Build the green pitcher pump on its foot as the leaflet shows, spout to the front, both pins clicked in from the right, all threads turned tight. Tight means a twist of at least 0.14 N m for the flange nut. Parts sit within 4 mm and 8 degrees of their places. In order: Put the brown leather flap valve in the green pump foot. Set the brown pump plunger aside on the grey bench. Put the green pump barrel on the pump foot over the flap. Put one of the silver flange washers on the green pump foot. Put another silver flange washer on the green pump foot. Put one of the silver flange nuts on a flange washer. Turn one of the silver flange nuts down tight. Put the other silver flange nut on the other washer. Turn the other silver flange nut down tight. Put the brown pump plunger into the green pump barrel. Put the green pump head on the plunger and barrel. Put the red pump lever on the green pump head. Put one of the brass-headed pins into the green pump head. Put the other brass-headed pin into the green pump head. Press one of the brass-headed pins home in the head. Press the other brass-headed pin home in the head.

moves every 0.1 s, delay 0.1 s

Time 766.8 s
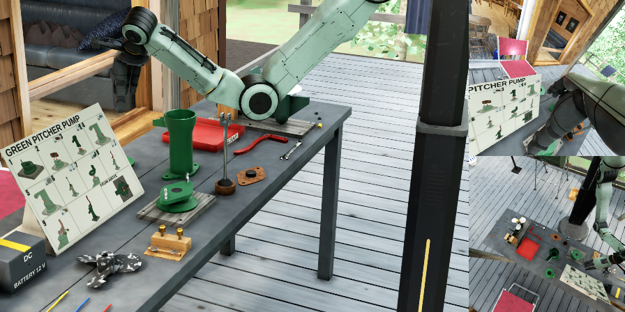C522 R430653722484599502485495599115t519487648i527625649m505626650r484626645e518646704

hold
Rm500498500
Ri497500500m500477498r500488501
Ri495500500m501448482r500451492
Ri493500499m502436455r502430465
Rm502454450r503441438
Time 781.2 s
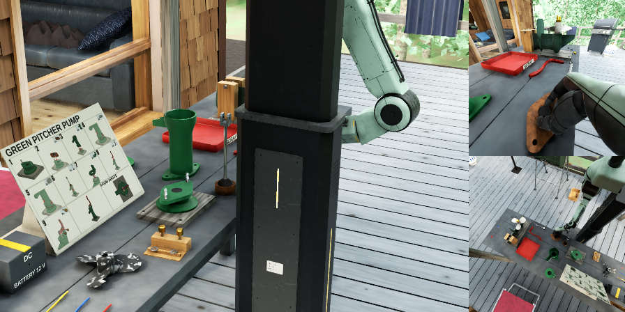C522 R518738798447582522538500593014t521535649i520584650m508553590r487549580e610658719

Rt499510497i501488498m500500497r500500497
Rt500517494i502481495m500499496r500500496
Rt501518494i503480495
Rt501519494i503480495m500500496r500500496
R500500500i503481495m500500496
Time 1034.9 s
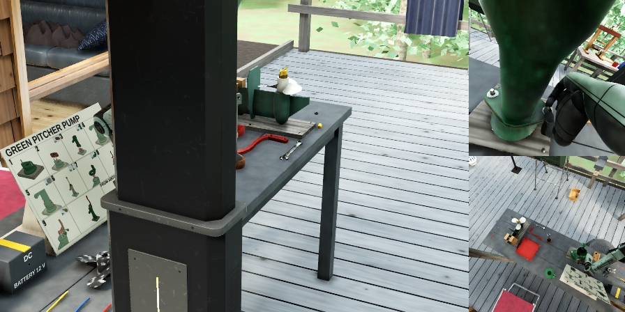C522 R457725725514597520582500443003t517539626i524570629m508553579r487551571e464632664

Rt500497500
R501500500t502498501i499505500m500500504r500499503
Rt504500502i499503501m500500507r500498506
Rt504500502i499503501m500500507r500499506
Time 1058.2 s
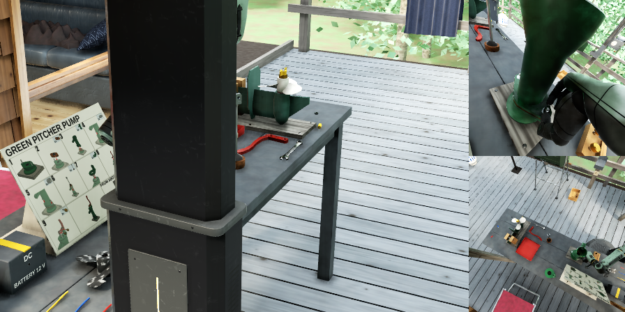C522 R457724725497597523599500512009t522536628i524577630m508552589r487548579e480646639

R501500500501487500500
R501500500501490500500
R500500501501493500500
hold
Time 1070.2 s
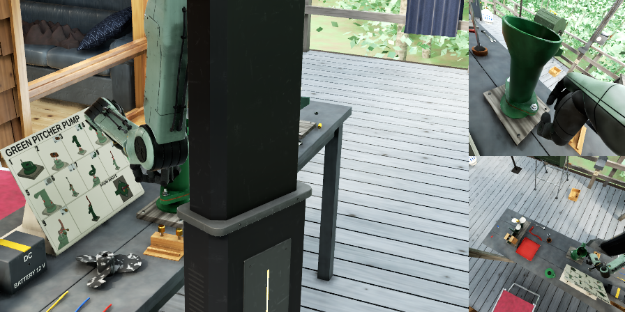C522 R452713718500597524600500496010t522536628i524577630m508552589r487548579e465649628

R511500503500502500500 B500500512
R511500503500503500500 B500500511
R510500503500503500500 B500500510
R509500502500502500500 B500500509
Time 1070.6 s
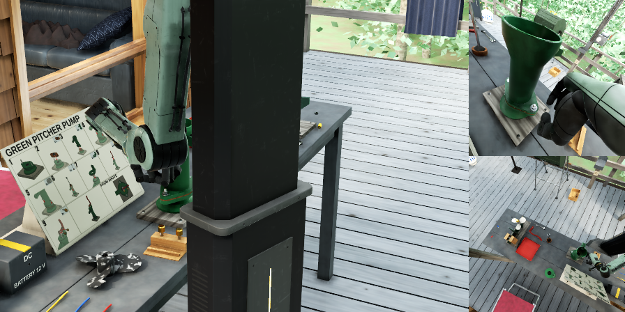C522 R452713718500597524600501496010t522536628i524577630m508552589r487548579e465649628

R508500502501502500500 B500500509
R508499502501502499500 B500500508
R507499502500502499500 B500500508
R507500502500502500500 B500500507
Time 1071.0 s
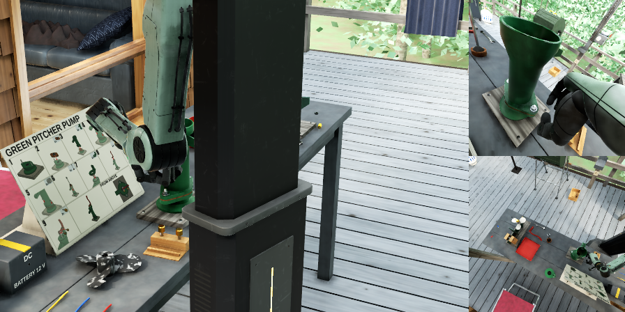C522 R453713718501597524600500496010t522536628i524577630m508552589r487548579e465649627

R507500502 B500500506
R506500502500501500500 B500500505
R505500501500502500500 B500500505
R504500501 B500500504
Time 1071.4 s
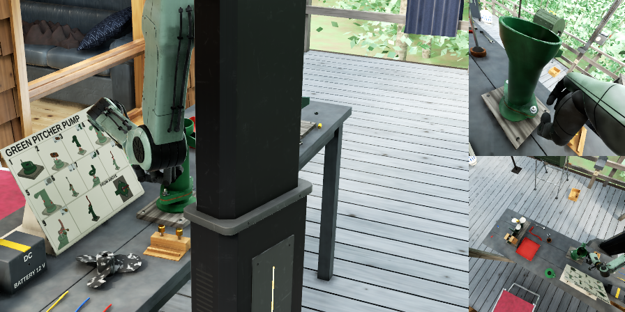C522 R454713718501597524600500495010t522536628i524577630m508552589r487548579e465649627

R504500501 B500500504
R503500501500501500500
R503500501 B500500502
R503500501
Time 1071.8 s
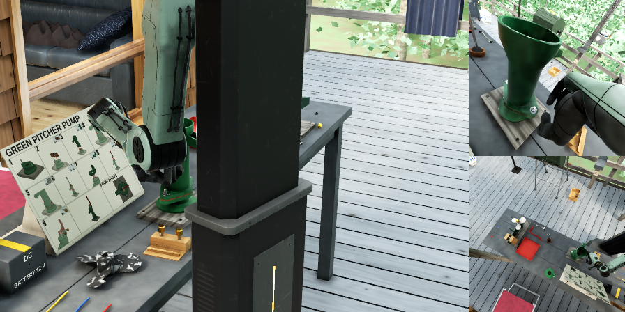C522 R454713718501597524600501495010t522536628i524577630m508552589r487548579e464649627

hold
R501500499 B501500500
R503500497 B504500500
R505500495 B507500500
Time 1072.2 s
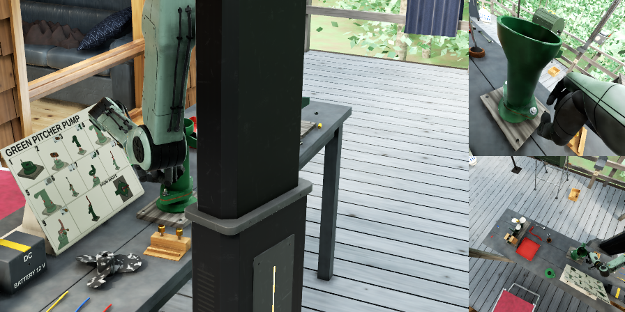C522 R454713718501597524600501495010t522536628i524577630m508552589r487548579e465649627

R507500494 B510500500
R508500493 B512500500
R509500493 B513500500
R510501492 B513500500
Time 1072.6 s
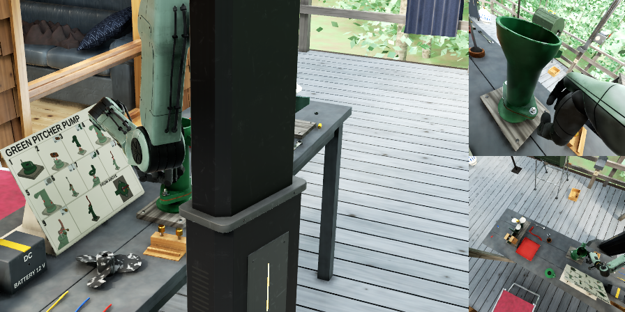C522 R454713718500597524600501495010t522536628i524577630m508552589r487548579e463650626

R510500492 B513500500
R509500492 B512500500
R508500493 B511500500
R506500494 B509500500
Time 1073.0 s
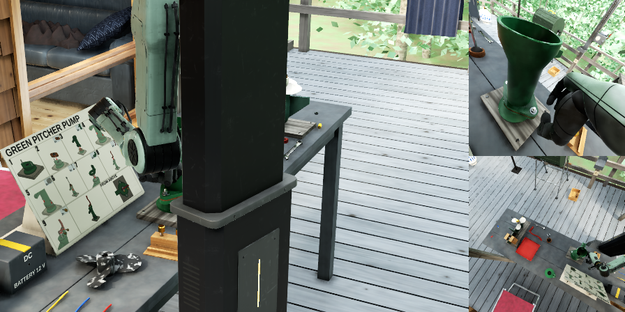C522 R454713718500597524600501495010t522536628i524577630m508552589r487548579e462650626

R504500496 B506500500
hold
hold
hold
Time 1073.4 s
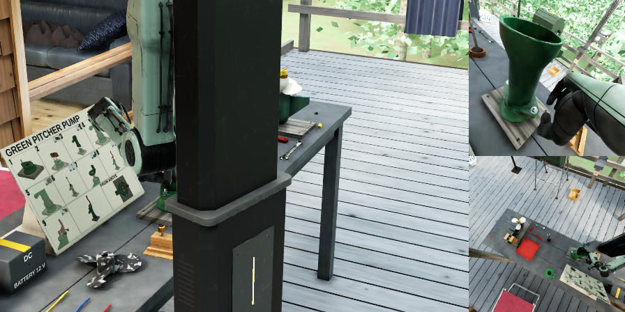C522 R454713719501597524600501495010t522536628i524577630m508552589r487548579e461651625

hold
hold
R502506505500499500500
R505511509
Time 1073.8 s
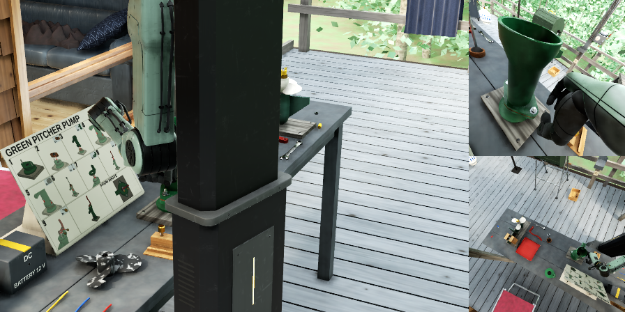C522 R454713719501597524600501495010t522536628i524577630m508552589r487548579e461650626

R506513511500499500500
R506513511500498499500
R505512509
R504508506501499500500
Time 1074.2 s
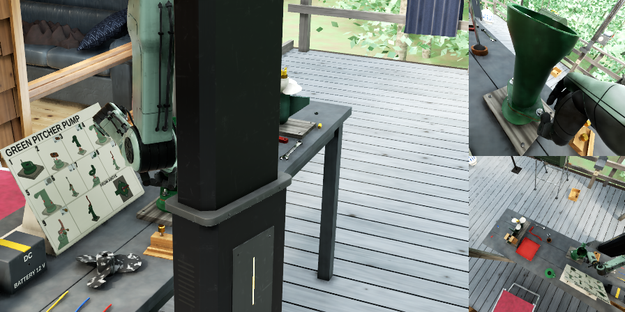C522 R456718723501597524600500497010t522536628i524577630m508552589r487548579e460650629

R502504503
hold
hold
R500506499
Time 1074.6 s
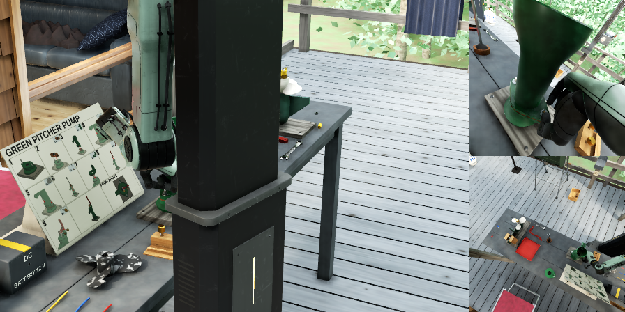C522 R457721725500597524600500498010t522536628i524577630m508552589r487548579e459650630

R500510499
R500507500
R500502500
hold
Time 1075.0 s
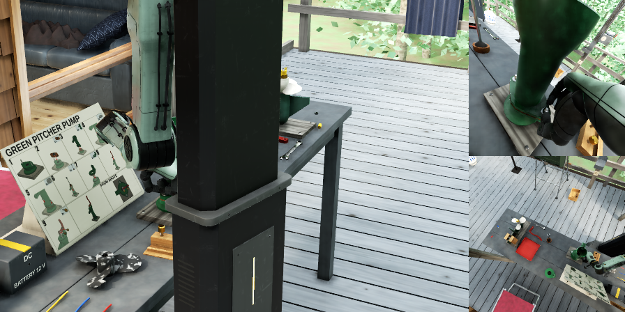C522 R457724725500597524600500498010t522536628i524577630m508552589r487548579e459650630

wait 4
Rt500503500i500497500
Rt500505500i500495500
hold
Ri500495500
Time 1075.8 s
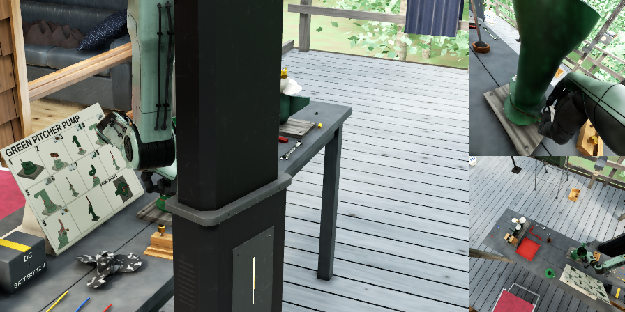C522 R457724725500597524600500498004t522539628i524574630m508552589r487548579e459650630

Ri500495500
Rt500501500
Rt500503500i501495500
Rt500504500i501495500
